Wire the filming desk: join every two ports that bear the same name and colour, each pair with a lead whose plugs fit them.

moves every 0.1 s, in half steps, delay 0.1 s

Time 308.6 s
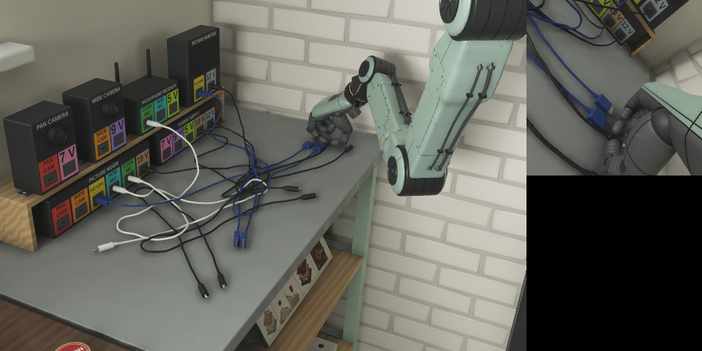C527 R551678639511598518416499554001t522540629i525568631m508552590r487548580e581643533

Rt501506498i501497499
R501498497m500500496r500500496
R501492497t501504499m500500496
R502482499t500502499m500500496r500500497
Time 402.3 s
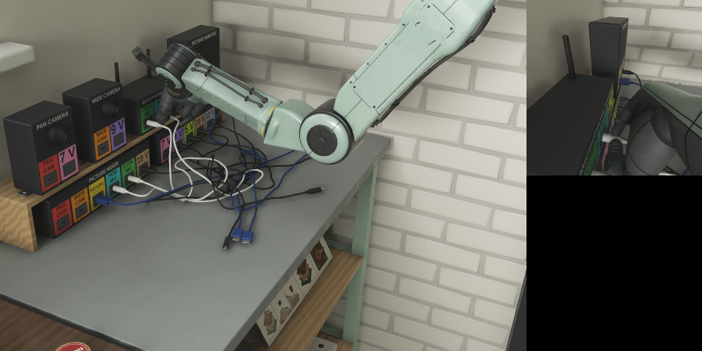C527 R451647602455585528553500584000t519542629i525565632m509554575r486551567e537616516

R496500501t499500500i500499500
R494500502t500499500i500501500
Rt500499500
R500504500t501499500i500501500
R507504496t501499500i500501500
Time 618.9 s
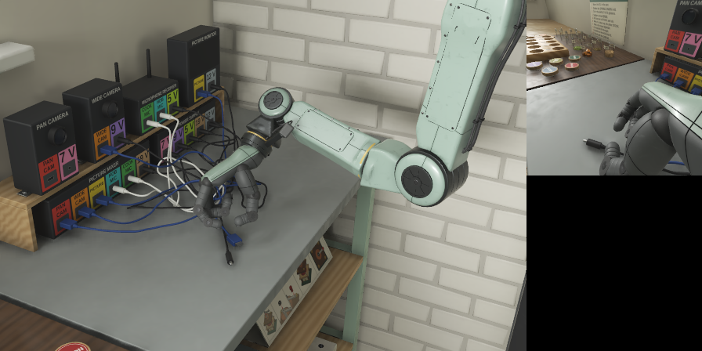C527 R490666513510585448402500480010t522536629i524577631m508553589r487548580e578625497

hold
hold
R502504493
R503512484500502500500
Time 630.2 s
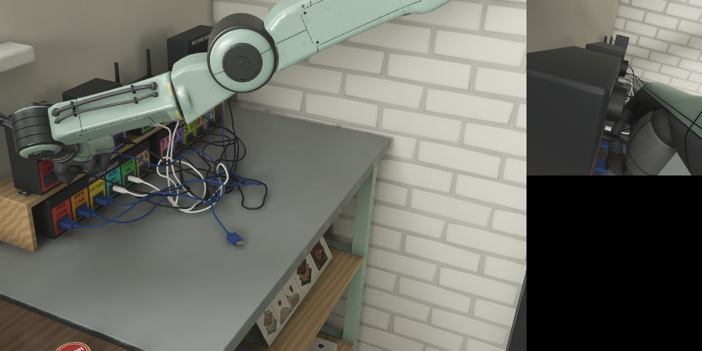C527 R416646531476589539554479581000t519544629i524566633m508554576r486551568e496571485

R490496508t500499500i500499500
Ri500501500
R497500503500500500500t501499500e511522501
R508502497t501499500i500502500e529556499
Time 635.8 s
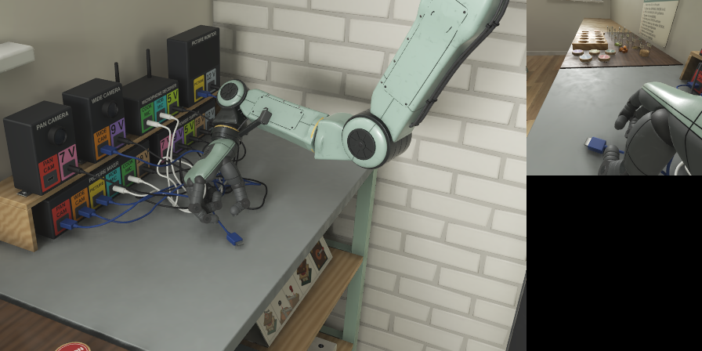C527 R489670525531585458420500440016t522531629i523581631m508552589r487548580e557617515

R513532483
R506530494
R502522499
R500514500
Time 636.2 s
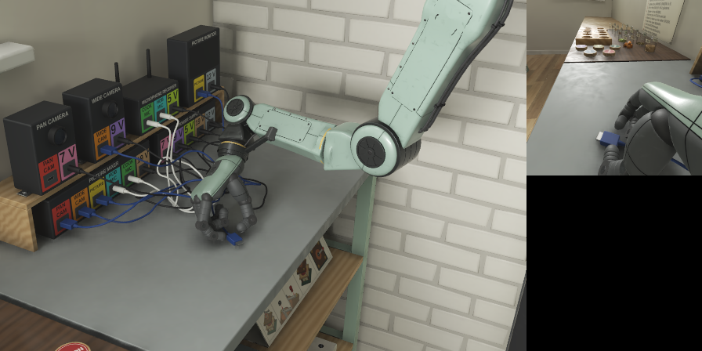C527 R492677521532585458420500440016t522531629i523581631m508552589r487548580e560619512

hold
hold
R500506500499500498500
Rt499501500i500498500
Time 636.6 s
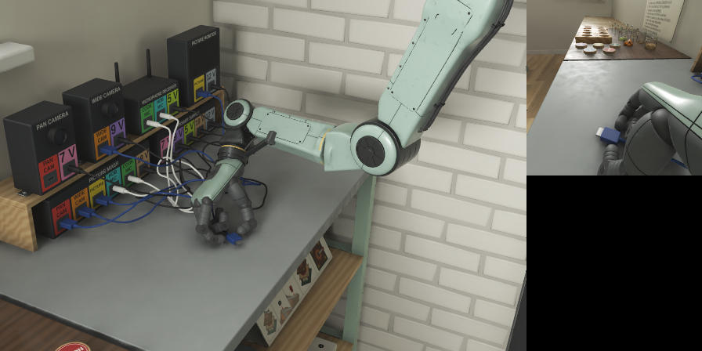C527 R492678521531585458420500440016t523531628i523581630m508552589r487548580e560619512

Rt500505500i501495500
hold
Ri500495500
Ri500495500
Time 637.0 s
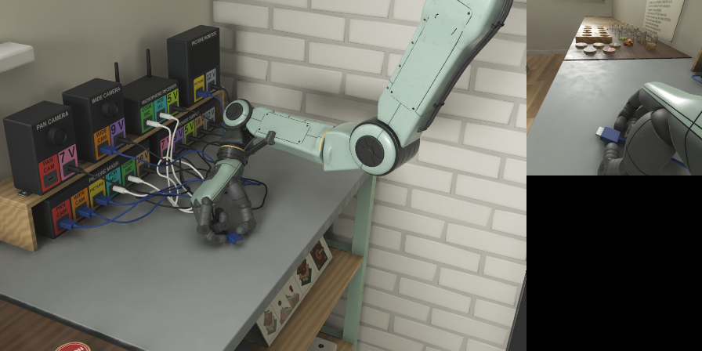C527 R492678521532585458420500440011t523534628i524577630m508552589r487548580e559619512

Ri500495500
Ri500500501
Rt500509497i502490496m500500499r500500498
Rt501520491i504481489m500500496r500500496
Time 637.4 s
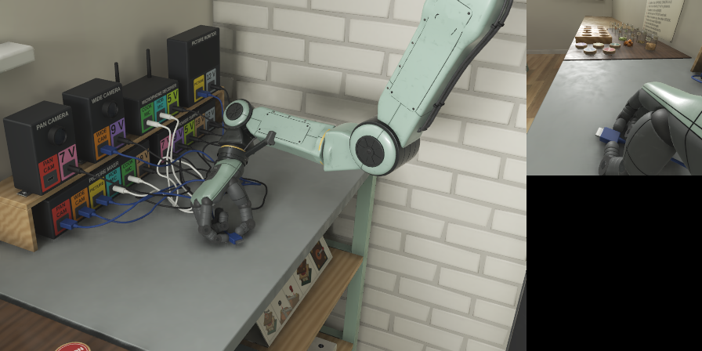C527 R492678521532585458420500440008t523536628i524573631m508552589r487548580e559619512

Rt503528485i506473483
R502502499m500500496r500500496
R502496499t503528485m500500496r500500497
R502490499t503528484i506473482m500500496r500500497
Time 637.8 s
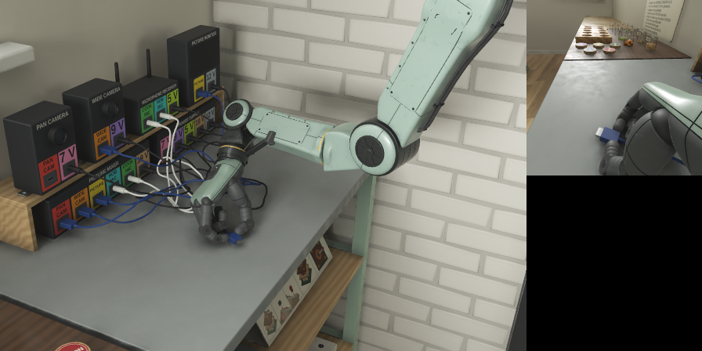C527 R492678521532585458420500440006t523538628i524572631m508552585r487548576e559619512

R500482500t502527485i506474483m500500496r500501497
R499478496500502500500t502524487i505477485m500500496r500501497
R492480488500510500500t501520490i504480488m500500496r500501497
R482486479500520500500t501516493i503484491m500500497r500501497
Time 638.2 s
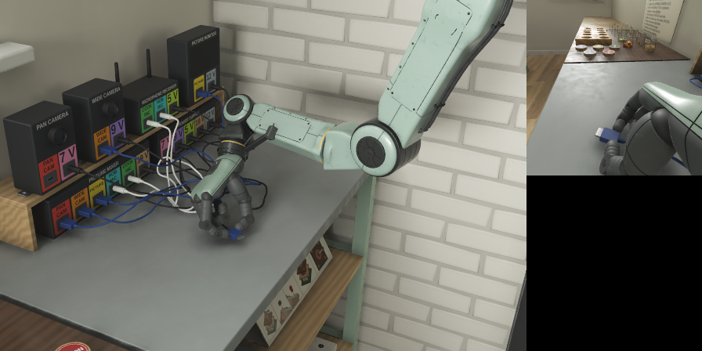C527 R492675521532585458420500440005t523538629i524572631m508552580r487549572e560619511

R475490470500528500500t501514494i503485492m500500497r500501497
R472494465500536500500t501515493i503484491m500501497r500501497
R468494462500540500500t502518491i504481489r500501498
R468494462500540500500t502521489i503479487m500502499r500501499
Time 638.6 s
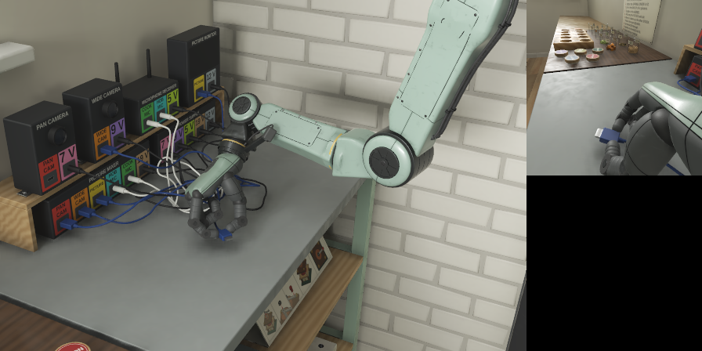C527 R486672515523585452409501458005t523538629i525572631m508553576r487550568e566622505

R467494465499540503500t503524487i504476485m500501500
R465496465499542503500t503526485i505474483
R465498463500542500500t504529483i506472480
R465498463500540500500
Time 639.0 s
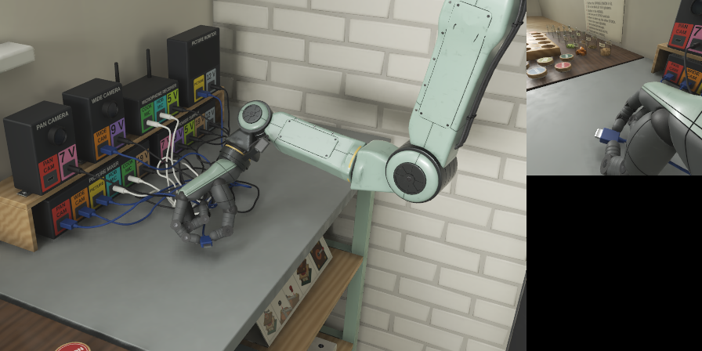C527 R478671507507585447401500487006t522538628i525572632m508554575r487551567e575624497

R462498462501538502500
R458498461501538502500
R454498458501538502500
R452500457501534502500
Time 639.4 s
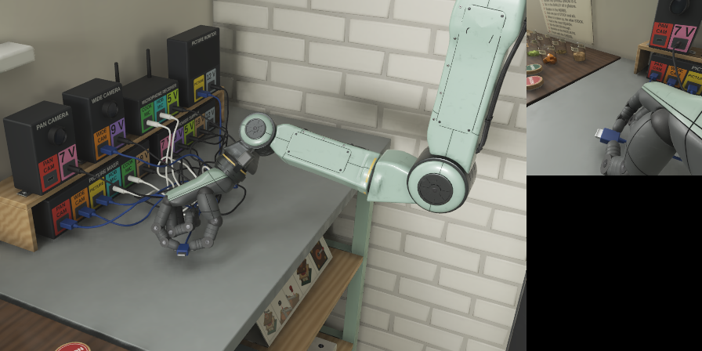C527 R469670499492585448401501517006t522538629i524572632m508554575r487551567e582625491

R448500458501526502500
R447500461501516502500
R456500468
R466500475500502500500
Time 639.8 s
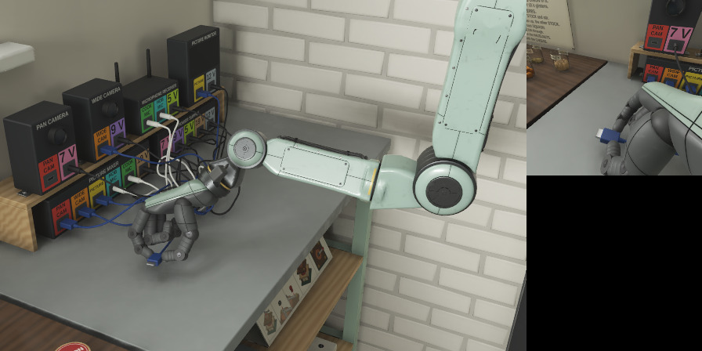C527 R457670491481585450406500535006t522538629i524572632m508554575r487551567e581625490

R480502485
hold
R499500498
hold
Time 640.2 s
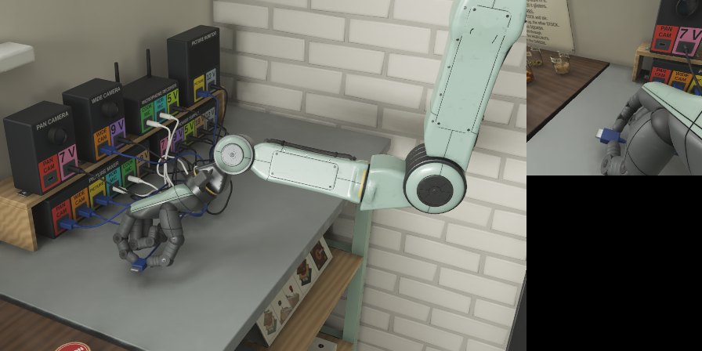C527 R453670488481585450407500536006t522538629i524572632m508554575r487551567e577625491

hold
R493500492500504500500
R486498484500506500500
R479496475502508499500
R473496471502508499500
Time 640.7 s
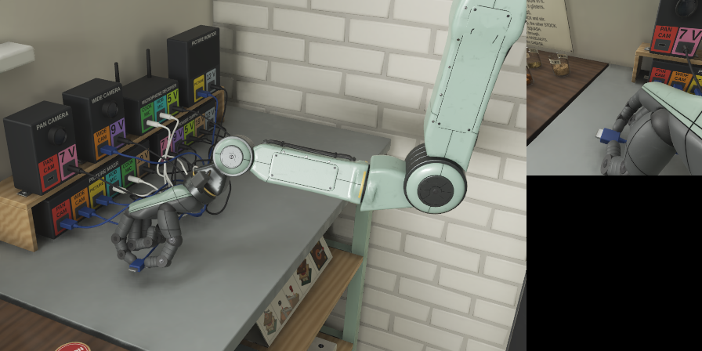C527 R451670486480585451408500539006t522538629i524572632m508554575r487551567e577625491

R473496469500508500500
R473496471500510500500
R477496474500508500500
R482496479500506500500
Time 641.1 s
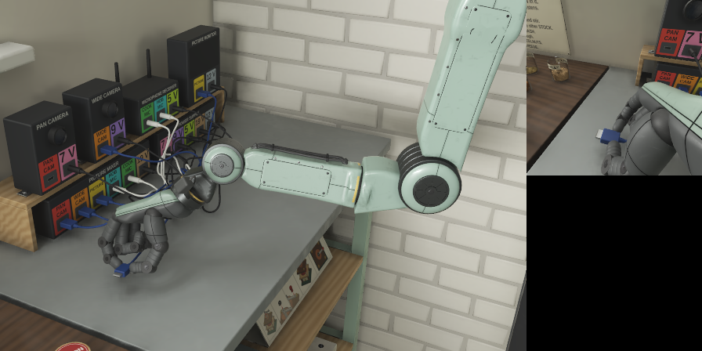C527 R446669481476585452411500545006t521538629i524573632m508554575r487551567e574624490

R489498487
hold
hold
hold
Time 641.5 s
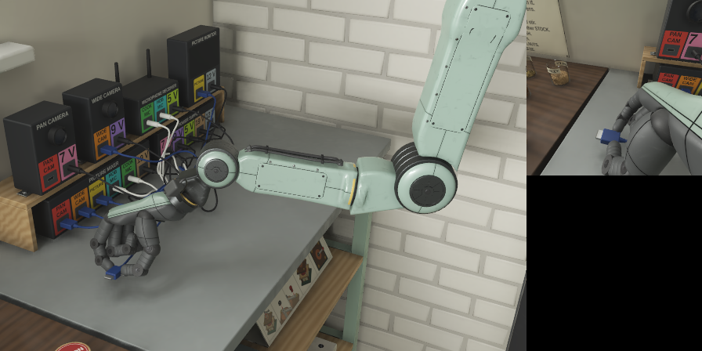C527 R443668478475585453412500548006t521538628i524573632m508554575r487551567e572624490

R487494498502502499500
R473488501502504499500
R461480503502508499500
R453476505504512499500
